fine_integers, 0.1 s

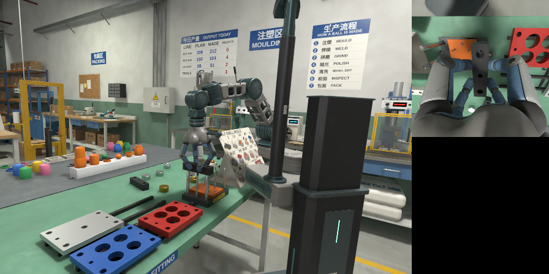R 54 447 961, 4 -7 -100, 3 100 -7, 44, tips 0 -32 156, 31 0 156, 0 31 157, -32 0 156. Base. Camera -813 650 1207, 96 -26 -15, -25 -97 5
5357,44658,96093,517,30996,-1070,4403,0,-3171,15583,3146,0,15621,0,3131,15688,-3192,0,15628,0,0,0

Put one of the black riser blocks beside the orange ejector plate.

5356,44676,95978,522,30995,-1069,2925,0,-1469,14881,346,-100,14221,-100,33,14088,-292,-100,14227,-1,0,3
